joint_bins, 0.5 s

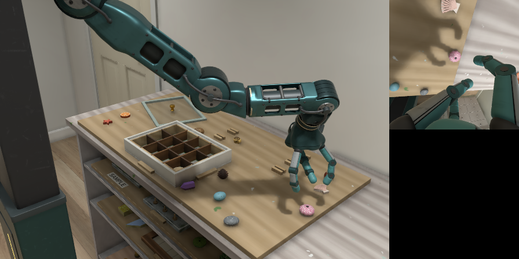R joints 38 44 49 26 -102 74, 499 -305 114, -7 -21 -98, -30 -93 22, 76, tips 0 35 135, 45 26 153, -45 26 153. Torso joints 806. Base. Camera -258 -804 694, 55 71 -45, 79 -62 -1

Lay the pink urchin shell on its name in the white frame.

129 133 113 127 136 123 132 128 128 128 128 128 128 128 128 128 128 128 128 128
